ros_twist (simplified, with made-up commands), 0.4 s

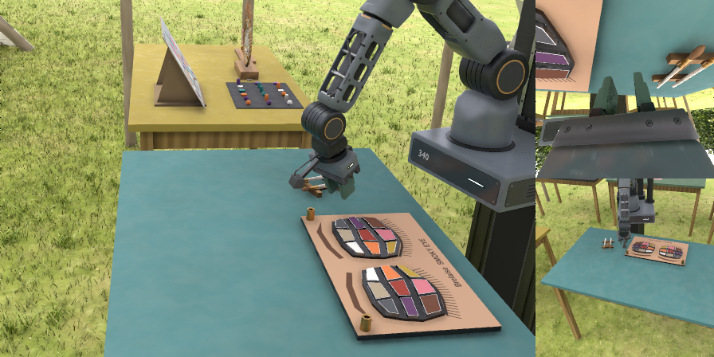R 405 -54 859, -41 -11 -90, 27 -96 0, 28. Base. Camera 1180 1017 1441, -44 -80 -40, -89 46 5

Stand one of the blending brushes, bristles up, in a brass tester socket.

twist: {linear: {x: -0.062, y: -0.201, z: 0.000}, angular: {x: -0.04, y: 0.22, z: -0.45}}
gripper: {position: 0.028}
cmd_vel: {linear: {x: 0.000, y: 0.000}, angular: {z: 0.000}}
